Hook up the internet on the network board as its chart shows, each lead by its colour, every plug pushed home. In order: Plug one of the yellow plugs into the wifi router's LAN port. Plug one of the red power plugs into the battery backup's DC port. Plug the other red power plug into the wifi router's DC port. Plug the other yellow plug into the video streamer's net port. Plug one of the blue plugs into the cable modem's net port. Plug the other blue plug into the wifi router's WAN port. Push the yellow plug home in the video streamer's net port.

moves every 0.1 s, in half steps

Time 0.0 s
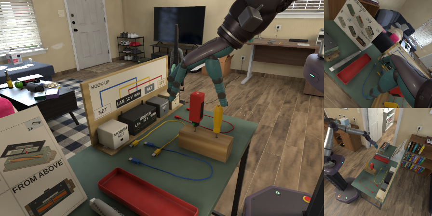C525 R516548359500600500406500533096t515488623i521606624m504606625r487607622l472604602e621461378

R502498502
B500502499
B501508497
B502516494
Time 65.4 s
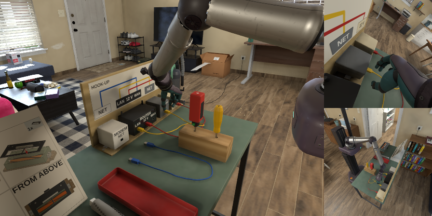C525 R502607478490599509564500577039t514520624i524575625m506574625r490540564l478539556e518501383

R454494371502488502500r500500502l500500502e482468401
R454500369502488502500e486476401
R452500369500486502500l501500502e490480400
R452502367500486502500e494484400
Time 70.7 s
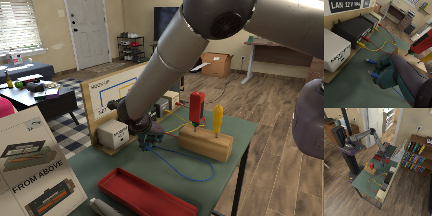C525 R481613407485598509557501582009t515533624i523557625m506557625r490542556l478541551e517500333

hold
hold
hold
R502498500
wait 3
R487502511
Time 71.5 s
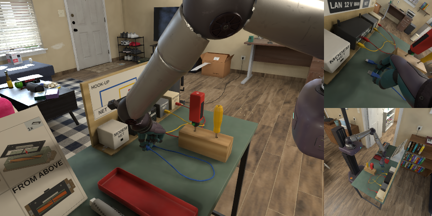C525 R481613408485598510557501582009t515533624i523557625m506557625r490544556l478541551e517500333

R472504522
R451508536500498498500
R441510545
R437510545
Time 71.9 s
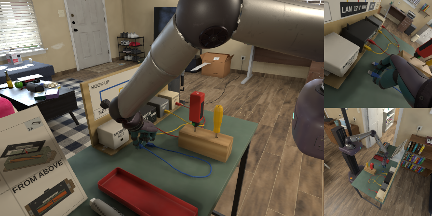C525 R473615413486599509556500583009t515533624i523557625m506557625r490544556l478541551e515504338

R443508541
R454504534
R466500525
R479498516
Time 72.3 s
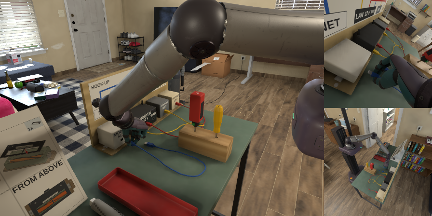C525 R465616418487599509556500583009t515533624i523557625m506557625r490544556l478541551e513510345

hold
hold
hold
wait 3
R496498506498500500500
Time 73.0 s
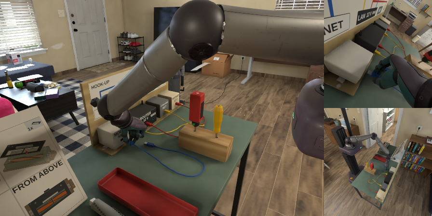C525 R464616419486599509556500583009t515533624i523557625m506557625r490544556l478541551e513511347

R491498511
R489500513498498500500
R489500511
R491498509
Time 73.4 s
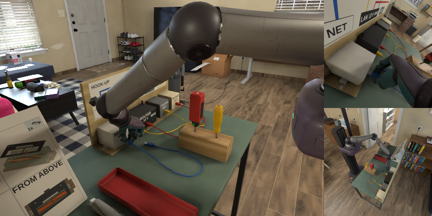C525 R462616420486599508556501583009t515533624i523557625m506557625r490544556l478541551e513512349

R490498507
R492498507
R494498504
R496498504
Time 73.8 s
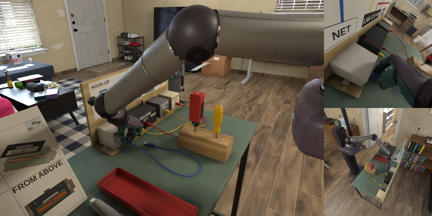C525 R461616422486599508555501583009t515533624i523557625m506557625r490544556l478541551e513513350

hold
Rt502514496
Rt502516495i499493498m499493497
Rt503518494i499492497m499492497
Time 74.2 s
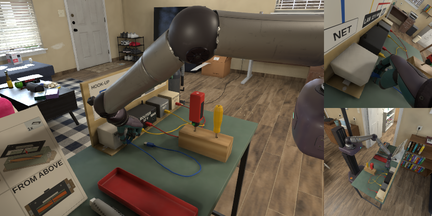C525 R460616422486599508555501583009t514533624i523557625m506558625r490544556l478541551e513513351

R500498500
hold
hold
R496498502500504500500t504525490i498488495m500488494r499499500
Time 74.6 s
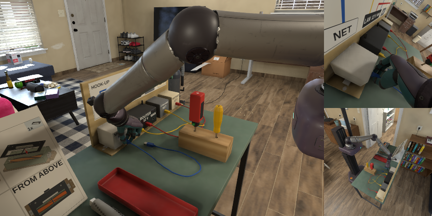C525 R460616422486599508556501583009t514533624i524557625m506558625r490543556l478541551e513513351

R490498505500506500500t505531486i497485494m499485492
R487498507500508502500t505532486i497484494m499484492
R485498507500508502500
R485500507500508502500r500501500
